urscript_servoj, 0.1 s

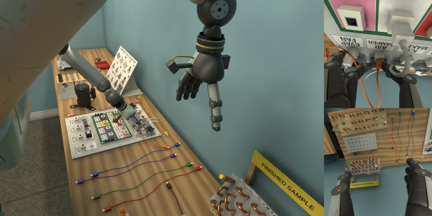R joints 141 20 -127 94 -72 46 65, 540 -146 522, 0 0 -100, 0 100 0, 126, tips 0 -75 145, 23 74 147, 0 74 147, -23 74 147. L joints 61 69 -109 88 -8 -17 14, 557 467 53, 57 -1 -82, -6 100 -5, 9, tips 0 16 142, 23 -81 144, 0 -11 144, -23 -87 141. Torso joints 927. Base. Camera 262 -538 807, 34 78 -53, 92 -38 5
servoj([2.4622, 0.3503, -2.2227, 1.6395, -1.2497, 0.7980, 1.1420]) # right
rq_move(0) # right
set_thumb([0.000, -0.075, 0.145]) # right
set_index([0.023, 0.074, 0.147]) # right
set_middle([0.000, 0.074, 0.147]) # right
set_ring([-0.023, 0.074, 0.147]) # right
servoj([1.0610, 1.2013, -1.9093, 1.5429, -0.1389, -0.2969, 0.2375]) # left
rq_move(237) # left
set_thumb([0.000, 0.016, 0.142]) # left
set_index([0.023, -0.081, 0.144]) # left
set_middle([0.000, -0.011, 0.144]) # left
set_ring([-0.023, -0.087, 0.141]) # left
set_torso([0.927])
set_base([0.000, 0.000, 0.0000])

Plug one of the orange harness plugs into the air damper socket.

servoj([2.4617, 0.3501, -2.2218, 1.6409, -1.2494, 0.7971, 1.1439]) # right
servoj([1.0612, 1.2047, -1.9106, 1.5481, -0.1393, -0.3034, 0.2343]) # left
rq_move(175) # left
set_thumb([0.000, 0.040, 0.140]) # left
set_index([0.023, -0.103, 0.128]) # left
set_middle([0.000, -0.022, 0.142]) # left
set_ring([-0.023, -0.098, 0.133]) # left
set_base([0.000, 0.000, -0.0003])
